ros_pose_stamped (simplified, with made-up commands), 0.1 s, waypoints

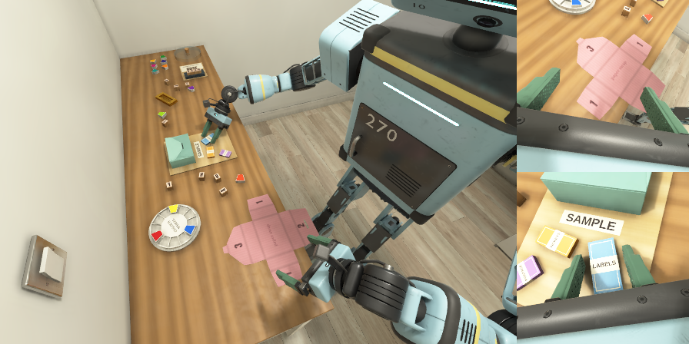R 372 -603 822, 69 17 -71, 24 -97 0, 52. L 431 56 987, 17 -73 -67, -98 -22 -1, 110. Base. Camera 621 171 1573, -34 -51 -79, -83 55 0
right_pose: {position: {x: 0.3724, y: -0.6031, z: 0.8216}, orientation: {x: -0.917, y: -0.112, z: -0.379, w: 0.046}}
right_gripper: {position: 0.0516}
left_pose: {position: {x: 0.4305, y: 0.0564, z: 0.9872}, orientation: {x: 0.712, y: -0.571, z: 0.321, w: 0.253}}
left_gripper: {position: 0.1100}
base: {forward: 0.0000, left: 0.0000, turn_left: 0.000}

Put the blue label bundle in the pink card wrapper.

right_pose: {position: {x: 0.3726, y: -0.6033, z: 0.8215}, orientation: {x: -0.916, y: -0.107, z: -0.383, w: 0.044}}
right_gripper: {position: 0.0486}
left_pose: {position: {x: 0.4305, y: 0.0568, z: 0.9880}, orientation: {x: 0.712, y: -0.571, z: 0.321, w: 0.253}}
base: {forward: 0.0001, left: 0.0002, turn_left: 0.000}
